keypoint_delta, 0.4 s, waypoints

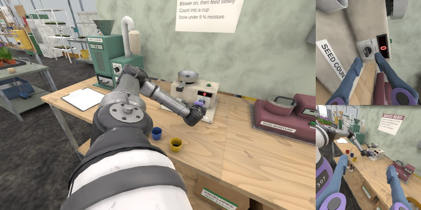R 340 116 -61, -30 12 95, 95 -1 30, 100. L 257 418 637, 46 24 86, 11 -97 21, 34. Camera 491, 0 55 84, 100 0 0

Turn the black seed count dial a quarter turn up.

R500500500 L512512519500499500499499500
